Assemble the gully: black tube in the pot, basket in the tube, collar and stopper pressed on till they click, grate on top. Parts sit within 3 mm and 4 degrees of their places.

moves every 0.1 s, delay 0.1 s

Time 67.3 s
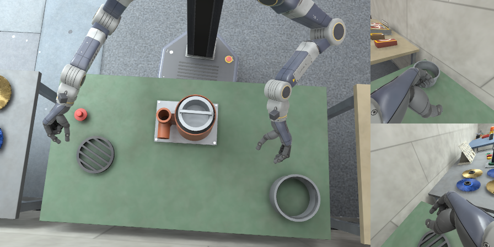C579 R385774287521558421403500475006t515531625i515562625m506544575r490540566l478539560e419774405 L574779274456565438416494554062t515492624i521415626m504415625r487414622l472412609e623754381

L537511480499483505500e490509491
L537511479499483505500e490506488
L537511479498482504500e490504485
L537511479498482504500e490503482
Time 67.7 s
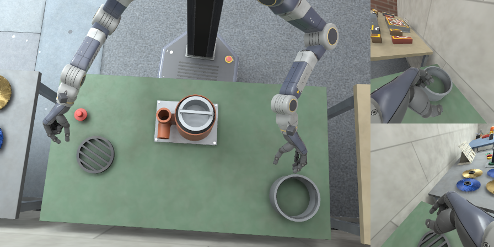C579 R385774287521558421403500475006t515531625i515562625m506544575r490540566l478539560e419773405 L591784264469561427406489531062t515492624i521415626m504415625r487414622l472412609e619758378

L537510479499483504500e490500480
L537510479499483504500e490497478
L536510480498483504500e490495476
L533510481498484504500e490494475
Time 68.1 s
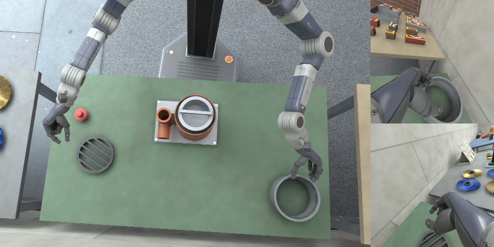C579 R385774287521558421403500475006t515531625i515562625m506544575r490540566l478539560e419773405 L609789254485558420402483505062t515492624i521415626m504415625r487414622l472412609e614758370

L529510483499486504500e489493476
L524510487499489503500e490493478
L518511490499491502500
L512509494499494501500
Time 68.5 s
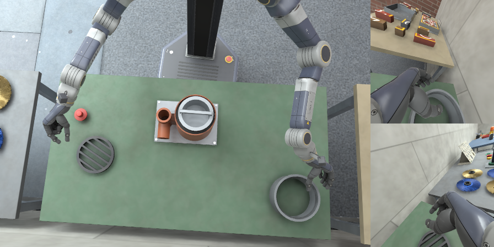C579 R385774286521558421403500475006t515531625i515562625m506544575r490540566l478539560e419774405 L622794246499556417404477485062t515492624i521415626m504415625r487414622l472412609e610755360

L507506497500496500500
L504502500
L501500501
hold
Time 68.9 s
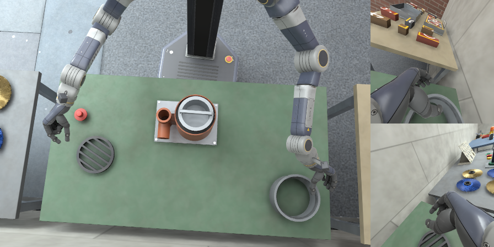C579 R385774287521558421403500475006t515531625i515562625m506544575r490540566l478539560e419774405 L626797243504556417405476479062t515492624i521415626m504415625r487414622l472412609e608754356

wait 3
R499500501
hold
R499499501
hold
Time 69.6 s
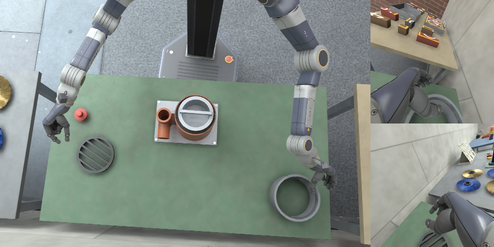C579 R385774287521558421403500475006t515531625i515562625m506544575r490540566l478539560e419774405 L626797243504556417405476479062t515492624i521415626m504415625r487414622l472412609e608754356

hold
L500500501t500499500r500501500l500499500
L498507500t500491500i500509500m500509500r500509500l500507500
L497515500500501501500t500488500i500511500m500512500r500512500l500510500
L498520500t500489500i500512500m500512500r500512500l500509499
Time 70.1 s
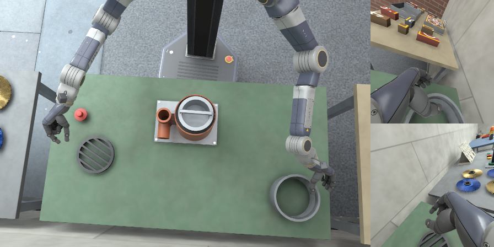C579 R385774287521558421403500475006t515531625i515562625m506544575r490540566l478539560e418773405 L626800243504556417405476479052t515487624i521420626m504420625r487419622l472417610e607755356

L499522500t500490500m500511500r500510500l500509499
L500520501t500498500i500506500m500505500r500505500l500505500
L500517501t500497500i500505500m500504500r500504500l500505500
L500512501t500500499i500502500m499500500l500504500
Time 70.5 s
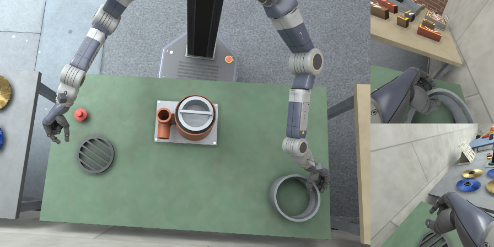C579 R385774286521558421403500475006t515531625i515562625m506544575r490540566l478539560e418773405 L625809243503556417405475480031t515477625i521430626m504431625r487430622l472426609e603757355

L499507501t500494499i500503499m500502500
L500503501t500497500i500501500m500501500
Lt500497500i500503500
Lt501493498i500504499m500502499
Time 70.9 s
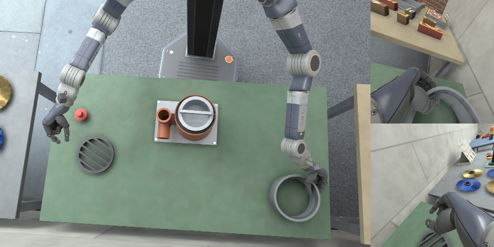C579 R385774287521558421403500475006t515531625i515562625m506544575r490540566l478539560e418773405 L625812243503556417405475480025t515473624i521433625m504433625r487432622l472430609e602758354

Lt500501500i500499500m500499500
Lt500499501i500503500m500503500r500505500l500504500
Lm500504501l500505500
Lt500497500i500505500r500506500l500505500
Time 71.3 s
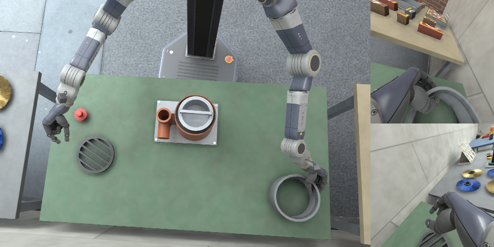C579 R385774287521558421403500475006t515531625i515562625m506544575r490540566l478539560e418773405 L625812243503556417405475480021t515472624i521436625m504435625r487435622l472432609e602758354

Lt500496500i500505500m500505500r500506500l500505500
Lt500496500i500505500m500506500r500506500l500505500
Lt500496500i500505500m500506500r500503500l501505500
Lt500496500i500505500m500506500r500500499l501505500
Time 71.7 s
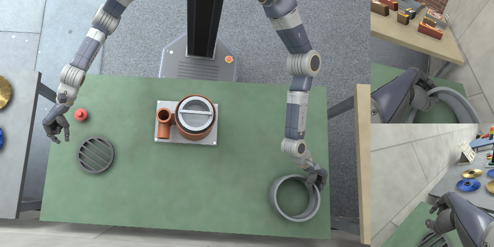C579 R385774287521558421403500475006t515531625i515562625m506544575r490540566l478539560e418773405 L625812243503556417405475480011t515468624i521442625m504441626r487441622l472439609e602758354

Lt500501500i500505500m500501499l500505500
L499499501t500491497i500504498m500504498r501502499l500506500
Lt503472489i499513494m500508496r501503499
Lt506457477i498521489m501513494r501505498
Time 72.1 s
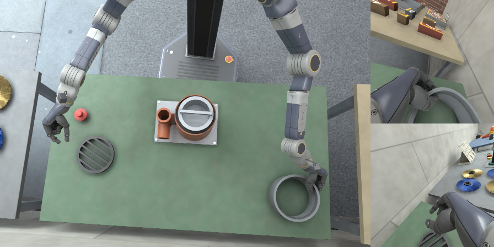C579 R385774286521558421403500475006t515531625i515562625m506544575r490540566l478539560e418773405 L625812243503556417405475480008t515467624i521445625m504443626r488442621l472446609e602758354

Lt507455472i498524487m501515492r500505498
Lt507455472i498525487m501516492l500501500
hold
L501497501l500501500
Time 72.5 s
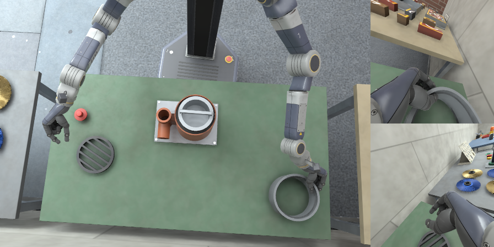C579 R385774287521558421403500475006t515531625i515562625m506544575r490540566l478539560e418773405 L625812243504556417405476480005t515464624i521446625m504443626r487442621l472447609e602758354

L501493501r501506498l501503499e504496500
L500487501
L500483501
L499482502499500501500
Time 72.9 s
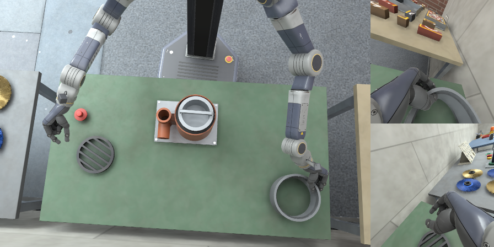C579 R385774286521558421403500475006t515531625i515562625m506544575r490540566l478539560e418774405 L625809243504556417405476479004t514464624i520446625m504443626r487442621l472448609e603757354

L499485502
L500489501
L500494501
hold
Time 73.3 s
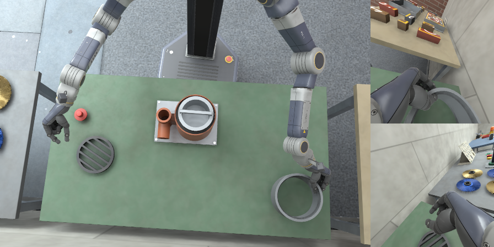C579 R385774286521558421403500475006t515531625i515562625m506544575r490540566l478539560e418774405 L625804243504556417405476480004t514464624i520447625m504443626r488442621l472448609e605756355

hold
hold
L499498502499500502500t510456473
hold
hold
